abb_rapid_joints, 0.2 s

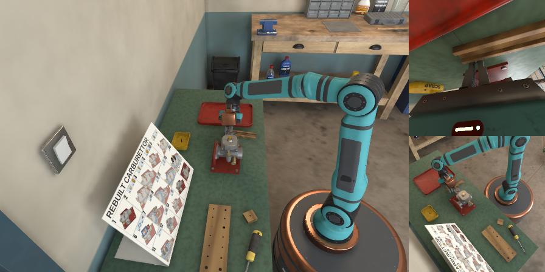R joints 17 6 108 31 82 -122, 651 -62 17, -6 56 -83, -99 -10 1, 8. Camera 338 846 871, 33 -67 -66, -91 -41 -4
MoveAbsJ [17.2,6.3,107.6,31.4,82.4,-121.9], vmax, fine, tool0;
g_MoveTo 8.1;

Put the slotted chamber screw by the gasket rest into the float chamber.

MoveAbsJ [17.1,6.0,107.2,31.4,83.0,-121.5], vmax, fine, tool0;
g_MoveTo 7.2;
